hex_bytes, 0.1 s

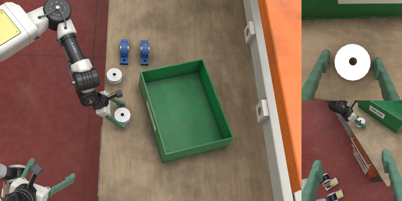R -222 1147 298, 24 73 64, 94 -2 -33, 124. L -11 1493 651, 55 84 3, 4 0 -100, 92. Camera 1521, 7 90 44, 100 -8 0

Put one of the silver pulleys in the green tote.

8008008008008008000008057FA80C7FD7F97F9949
